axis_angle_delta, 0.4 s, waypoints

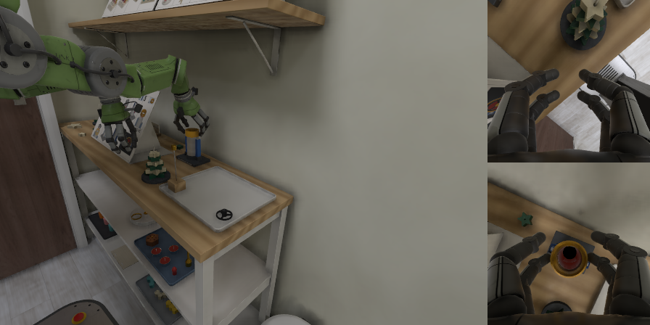R 640 22 132, 45 17 -88, 36 -93 0, 63, tips 18 -40 147, 18 39 147, -18 36 147, -18 -36 147. L 391 84 100, 11 -13 -98, -77 -64 0, 27, tips 18 21 147, 18 -21 147, -18 -21 147, -18 22 147. Base. Camera 19 -691 403, 74 54 -40, 61 -79 7

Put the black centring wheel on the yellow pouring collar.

right position: 0.0 0.0 1.3; rotation: 0.41 -0.91 -0.06 0.1; gripper: 6.4; thumb: 0.0 0.0 0.0; index: 0.0 0.0 0.0; middle: 0.0 0.4 0.0; ring: 0.0 -0.4 0.0
left position: 0.0 0.0 0.0; rotation: 0.29 -0.75 -0.59 0.1; gripper: 2.7; thumb: 0.0 0.0 0.0; index: 0.0 0.0 0.0; middle: 0.0 0.0 0.0; ring: 0.0 0.0 0.0
base: 0.0 0.0 0.0
